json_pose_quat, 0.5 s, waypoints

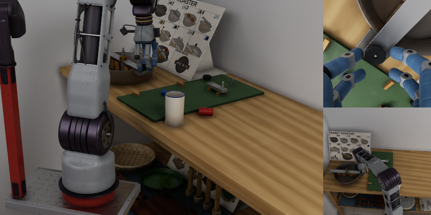R 797 -33 85, 1 -7 -100, 100 1 1, 37, tips 18 -27 147, 18 27 147, -18 26 146, -18 -26 146. Camera -901 -531 656, 89 23 -38, 26 -97 2
{"arm": {"position": [0.797, -0.033, 0.085], "rotation": [0.030, 0.703, 0.710, -0.023], "gripper": 0.037, "thumb": [0.018, -0.027, 0.147], "index": [0.018, 0.027, 0.147], "middle": [-0.018, 0.026, 0.146], "ring": [-0.018, -0.026, 0.146]}}

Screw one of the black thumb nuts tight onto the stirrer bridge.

{"arm": {"position": [0.812, -0.024, 0.085], "rotation": [0.040, 0.215, 0.976, -0.008], "index": [0.018, 0.026, 0.147], "middle": [-0.018, 0.027, 0.146]}}
